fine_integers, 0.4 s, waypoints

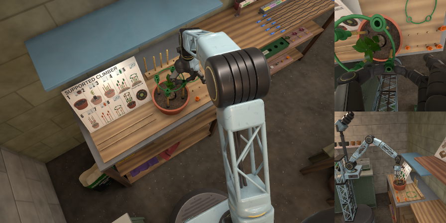R 744 -143 1107, -6 8 -99, -12 -99 -7, 19, tips 0 -24 159, 30 95 176, 0 18 161, -30 98 176. Base. Camera 209 182 2051, 40 -16 -90, -44 -90 -3
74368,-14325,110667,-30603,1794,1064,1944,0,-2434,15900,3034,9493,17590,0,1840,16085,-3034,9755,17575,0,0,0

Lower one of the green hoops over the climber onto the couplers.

74167,-14136,110099,-31179,2276,1059,487,0,-871,15024,3034,9534,17573,0,-492,14631,-3034,9747,17581,-16,0,-2
